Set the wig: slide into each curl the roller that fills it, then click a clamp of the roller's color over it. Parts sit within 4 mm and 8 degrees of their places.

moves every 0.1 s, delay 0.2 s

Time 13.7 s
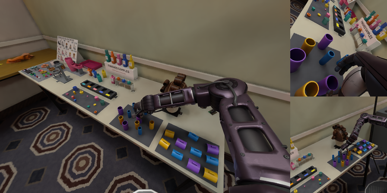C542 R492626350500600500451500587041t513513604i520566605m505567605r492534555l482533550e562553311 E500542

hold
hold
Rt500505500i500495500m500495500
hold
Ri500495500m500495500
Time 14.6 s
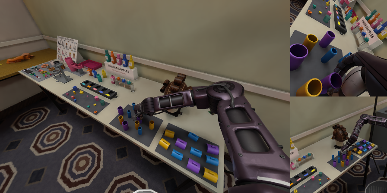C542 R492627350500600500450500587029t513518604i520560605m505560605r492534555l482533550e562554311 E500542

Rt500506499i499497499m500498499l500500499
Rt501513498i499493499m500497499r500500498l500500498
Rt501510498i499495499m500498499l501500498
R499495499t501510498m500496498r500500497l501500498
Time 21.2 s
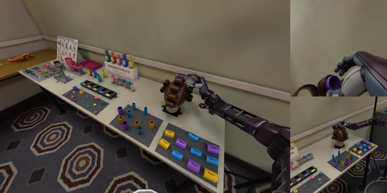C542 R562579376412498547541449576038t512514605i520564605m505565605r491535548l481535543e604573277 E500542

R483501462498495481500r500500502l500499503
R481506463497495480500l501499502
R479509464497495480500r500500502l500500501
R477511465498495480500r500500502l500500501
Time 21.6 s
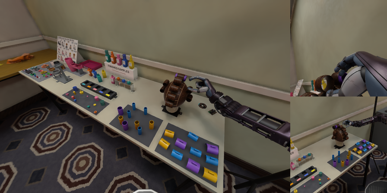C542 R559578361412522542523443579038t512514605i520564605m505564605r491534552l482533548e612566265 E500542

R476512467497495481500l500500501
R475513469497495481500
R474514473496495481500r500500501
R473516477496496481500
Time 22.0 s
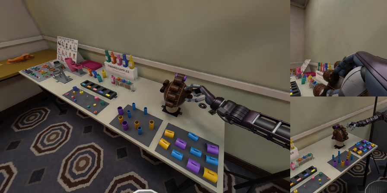C542 R549583345420550534499443582038t512514605i520564605m505564605r491534554l482533550e616560254 E500542

R472517482496496481500
R471520487495496481500
R470521492495496481500
R471521497495496481500
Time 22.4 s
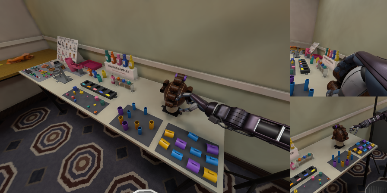C542 R540591336436572526480451585038t512514605i520564605m505564605r491534555l482533550e615559257 E500542

R472521500494496481500
R472521503493497481500
R472522505494497481500
R471521506494497481500
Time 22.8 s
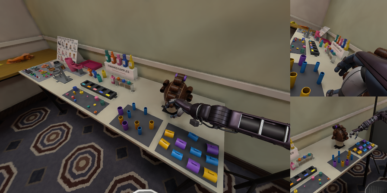C542 R529600334456588516463466587038t512514605i520564605m505564605r491534555l482533550e610560271 E500542

R471521507494497481500
R471522507494498481500
R473523507494498483500
R476524506495499485500
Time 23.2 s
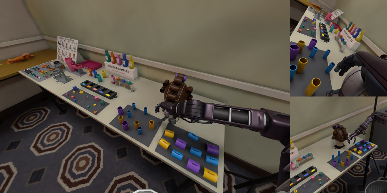C542 R519609337478597508454483587038t512514605i520564605m505564605r491534555l482533550e601560285 E500542

R484521504497499490500
R492515501
R498508499500500499500
hold
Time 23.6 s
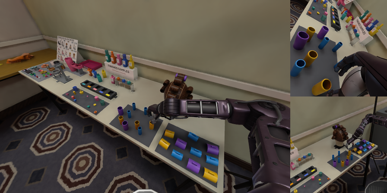C542 R511619339499600500450500587038t512514605i520564605m505564605r491534555l482533550e587562298 E500542

R500501499
hold
hold
R499507499t500502500i500499500m500499500
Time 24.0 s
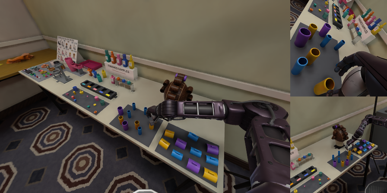C542 R511621339500600500450500587038t512514605i520564605m505564605r491534555l482533550e586563299 E500542

R499515499
R499516499
R500512499
R500507499
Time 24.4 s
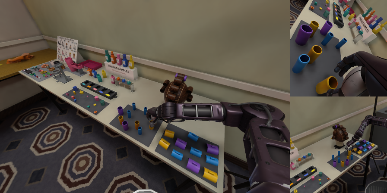C542 R511625339500600500450500587036t512515605i520563605m505564605r491534555l482533550e585565299 E500542

hold
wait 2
Rt500505500i500495500m500495500
hold
Rt500505500i500495500m500495500
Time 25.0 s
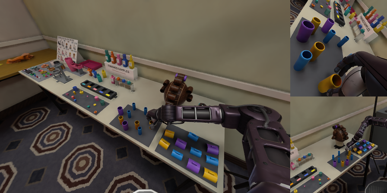C542 R511628339500600500450500587036t513515605i520563605m505563605r491534555l482533550e585567298 E500542

Rt500505500i500495500m500495500
Rt500505500i500495500m500495500
Rt500500499i500495500m500499500
Rt500505499i500498500m500498499
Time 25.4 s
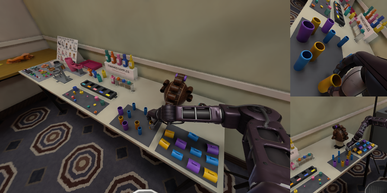C542 R511628339500600500450500587024t513521605i520557605m505558606r491534555l482533550e585567298 E500542

Rt501512497i499497499m500496498r500500498l501500499
Rt502517495i499495498m500493497l501500498
Ri499493497r500500498
R499494500t501515496i499492497m500492497r500500498l501500498
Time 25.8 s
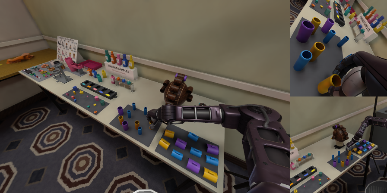C542 R511628339500600500450500587021t513522604i520556606m505556605r491534554l482533549e585567298 E500542

R499485500r500500498l501500498
R500478498498503501500r500500498
R504477495494508504500r500500498l500500498
R506479494491512507500
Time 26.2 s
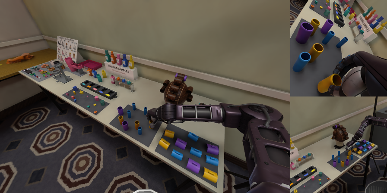C542 R511624339500600500451500587020t512523604i520555605m505556605r491534552l483533547e586564298 E500542

R508483494489514508500t502515496r500500498l500500498
R508487494489514508500
R508489493489514508500r500501498l500501499
R509489493489515508500
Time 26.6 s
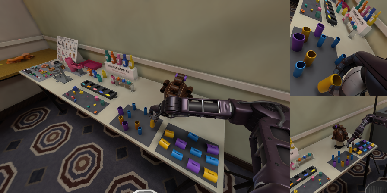C542 R513617337491599489464507593020t512523604i520555605m505556605r492534550l482533545e589561297 E500542

R509490494489515508500
R509491494489514508500
R510492494489514508500r500501499l500501499
R510492494489514508500
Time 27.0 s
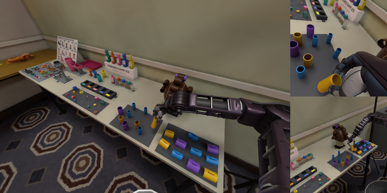C542 R517612334473593476484520597020t513523604i520555605m505556605r492535548l482534544e594560292 E500542

R510493495489514508500
R511493496488515508500
R511493496488515508500
R511494496489514508500
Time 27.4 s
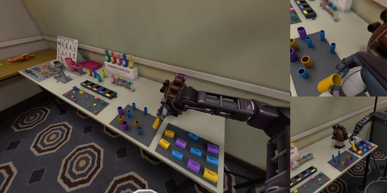C542 R520609332459586470499533594020t513523604i520555605m505556605r492536547l482535543e598560289 E500542

R512494497489514508500
R512494497489514508500
R512495498489514508500
R513495499489514508500
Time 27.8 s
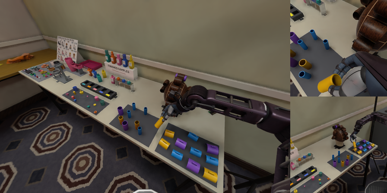C542 R525606330443575467513549586020t513523604i520555605m505556605r492536547l482535543e602560284 E500542

R513495500489514508500
R514495500489514508500
R514496500489514508500
R514496501488514508500
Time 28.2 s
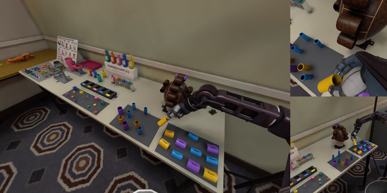C542 R531603330426560470524566572020t513523604i520555605m505556605r492536547l482535543e606560277 E500542

R514496501488514508500
R513496501489514508500
R514496502489515508500
R514496502489514508500
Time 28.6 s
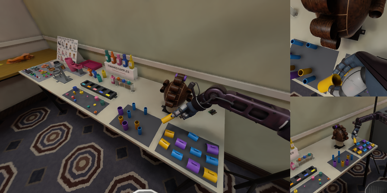C542 R536601331415548476528578556020t513523604i520555605m505556605r492536547l482535543e608560274 E500542

R514497502489514508500
R513497502489514508500
R513496503489514508500
R513496503489514508500
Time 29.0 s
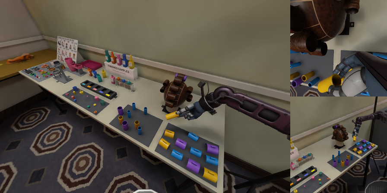C542 R542599332407534488528589537020t513523604i520555605m505556605r492536547l482535543e610560270 E500542

R514497503489514508500
R513497503489514509500
R513497504489514509500
R512497504489514509500
